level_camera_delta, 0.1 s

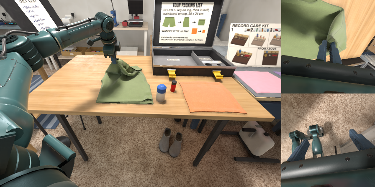R 437 222 15, -1 100 0, 86 1 -50, 108. L -142 271 636, 1 93 38, 4 -38 93, 10. Base. Head 30 38. Camera 1187, 0 62 79, 100 0 0

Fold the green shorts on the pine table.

R500500500 L500498500501500500496
